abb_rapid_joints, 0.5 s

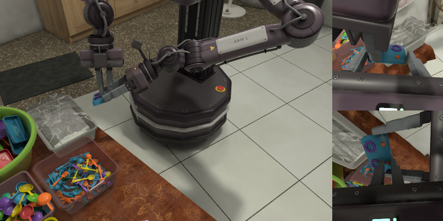R joints 87 0 -92 72 -67 -12 115, 534 145 161, 26 27 -93, -71 71 1, 13. L joints 31 66 -73 120 16 -23 -146, 523 135 143, 82 -44 -36, -56 -74 -37, 77. Torso joints 377. Camera 873 673 647, -55 -48 -68, -67 74 2
T_ROB_R: MoveAbsJ [86.9,-0.2,-91.6,72.4,-67.5,-12.0,115.3], vmax, fine, tool0;
T_ROB_R: g_MoveTo 12.6;
T_ROB_L: MoveAbsJ [30.5,66.5,-72.5,120.2,15.7,-23.0,-145.7], vmax, fine, tool0;
T_ROB_L: g_MoveTo 76.9;
Set_torso [377.3];

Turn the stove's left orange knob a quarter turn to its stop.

T_ROB_R: MoveAbsJ [86.6,-0.6,-91.8,71.8,-67.2,-12.0,114.9], vmax, fine, tool0;
T_ROB_R: g_MoveTo 6.5;
T_ROB_L: g_MoveTo 67.3;
